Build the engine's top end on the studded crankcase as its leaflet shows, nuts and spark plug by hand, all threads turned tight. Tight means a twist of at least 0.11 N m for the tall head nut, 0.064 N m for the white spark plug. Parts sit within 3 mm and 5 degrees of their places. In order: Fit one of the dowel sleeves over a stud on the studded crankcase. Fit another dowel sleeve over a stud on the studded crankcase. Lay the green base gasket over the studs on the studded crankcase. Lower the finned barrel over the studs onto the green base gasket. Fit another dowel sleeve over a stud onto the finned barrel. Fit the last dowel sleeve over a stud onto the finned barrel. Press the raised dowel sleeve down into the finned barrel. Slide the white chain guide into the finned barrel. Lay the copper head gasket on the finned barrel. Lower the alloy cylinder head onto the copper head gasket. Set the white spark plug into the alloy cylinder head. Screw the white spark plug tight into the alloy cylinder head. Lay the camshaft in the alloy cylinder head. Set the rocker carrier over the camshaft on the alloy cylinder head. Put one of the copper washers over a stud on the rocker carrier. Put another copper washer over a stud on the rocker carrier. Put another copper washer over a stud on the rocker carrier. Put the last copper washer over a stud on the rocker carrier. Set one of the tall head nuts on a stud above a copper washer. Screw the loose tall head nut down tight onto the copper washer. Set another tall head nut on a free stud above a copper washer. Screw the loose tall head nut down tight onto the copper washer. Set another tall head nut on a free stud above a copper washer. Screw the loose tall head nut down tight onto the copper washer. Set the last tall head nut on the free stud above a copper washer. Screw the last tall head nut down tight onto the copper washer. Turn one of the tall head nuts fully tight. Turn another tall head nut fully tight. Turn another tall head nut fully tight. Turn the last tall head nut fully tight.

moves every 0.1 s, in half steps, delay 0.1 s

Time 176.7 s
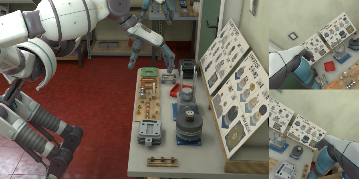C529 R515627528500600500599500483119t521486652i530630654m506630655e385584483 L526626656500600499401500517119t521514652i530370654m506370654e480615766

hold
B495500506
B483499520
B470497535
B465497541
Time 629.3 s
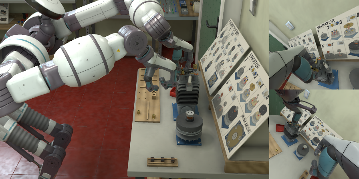C529 R525649519500600501596500529009t524537633i526579635m509554593e398623471 L553660585504600502415504447006t523459653i524422655m509444587e489606679

Lt499491498i502510498
Lt498491498
Lt498491498i503510498
Lt497490498i504510498
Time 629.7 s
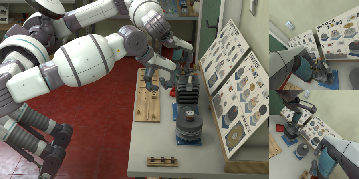C529 R525649519500600501596500529009t524537633i526579635m509554593e398623471 L553660585504600502415504447002t523456653i524425655m509444587e489606679

Lt497489497i505510497
Lt496488498i504511497
Lt497488498i503511497
Lt498488498i502511497
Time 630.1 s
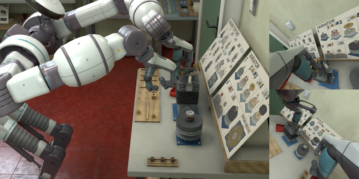C529 R525649519500600501596500529009t524537633i526579635m509554593e398623471 L553660585504600502415504447000t517455653i530427655m509444587e489606679

Lt500488498i501511497
Lt497497499i503503499
Lt496500500i505500500
Lt496502500i504498500
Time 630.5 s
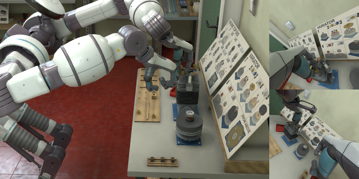C529 R525649519500600501596500529009t524537633i526579635m509554593e398623471 L553660585504600502415504447000t511451653i535430655m509444587e489606679

Lt500504500i500496500
Lt507507500i494493500
Lt512508500i488493500
Lt513506500i487495500
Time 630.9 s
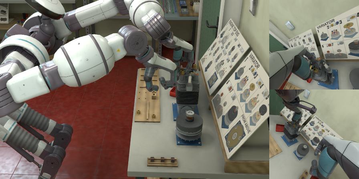C529 R525649519500600501596500529009t524537633i526579635m509554593e398623471 L553660585504600502415504447002t513456653i534425655m509444587e489606679

Lt509501499i492500499
Lt505494499i498506499
Lt502489498i501510498
Lt499490498i502511498
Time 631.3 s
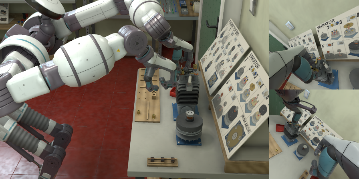C529 R525649519500600501596500529009t524537633i526579635m509554593e398623471 L553660585504600502415504447004t524458653i524424654m509444587e489606679

Lt498491498
hold
Lt497490498i503509498
Lt497490498i504510498
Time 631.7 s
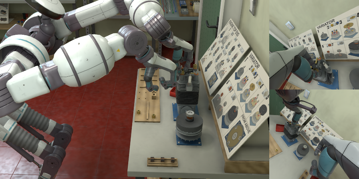C529 R525649519500600501596500529009t524537633i526579635m509554593e398623471 L553660585504600502415504447001t522456653i525426655m509444587e489606679

Lt496489497i505511497
Lt497488498i504511497
Lt497488498i503512497
Lt499487498i502511497
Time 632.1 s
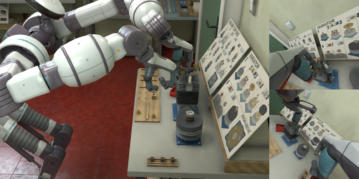C529 R525649519500600501596500529009t524537633i526579635m509554593e398623471 L553660585504600502415504447000t516455653i531427655m509444587e489606679

Lt497496499i503503499
Lt496499499i503501499
Lt495501500i504499500
Lt498503500i502497500
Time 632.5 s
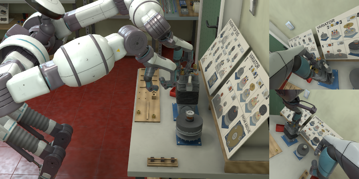C529 R525649519500600501596500529009t524537633i526579635m509554593e398623471 L553660585504600502415504447000t510451653i536430655m509444587e489606679

Lt504506500i497494500
L500500500t511508500i490492500
Lt514507500i487494500
Lt511503500i490498500
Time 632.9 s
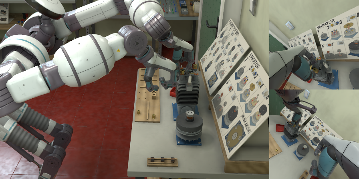C529 R525649519500600501596500529009t524537633i526579635m509554593e398623471 L553660585504600502415504447005t516458653i531423655m509444587e489606679

Lt506497499i495504499
Lt502491498i499509498
Lt501489498i501511498
Lt499491498
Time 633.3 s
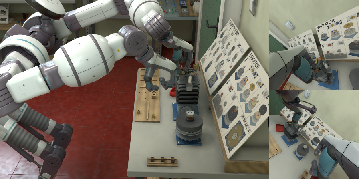C529 R525649519500600501596500529009t524537633i526579635m509554593e398623471 L553660585504600502415504447003t524457652i524425654m509444587e489606679

Lt498491498i502509498
Lt497491498i503509498
Lt496490498i504510498
Lt496489498i505510498
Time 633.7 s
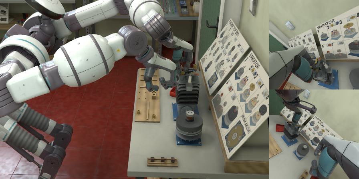C529 R525649519500600501596500529009t524537633i526579635m509554593e398623471 L553660585504600502415504447001t521456653i525426655m509444587e489606679

Lt497488498i505511497
Lt498488498i504511497
Lt499487498i502511497
Lt500488498i500511497
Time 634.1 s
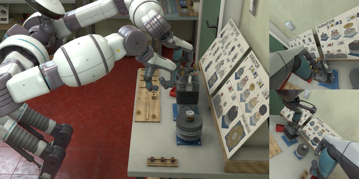C529 R525649519500600501596500529009t524537633i526579635m509554593e398623471 L553660585504600502415504447000t515454654i532428655m509444587e489606679

Lt496497499i502502499
Lt495500499i504499499
Lt496502500i504498500
Lt501505500i500495500
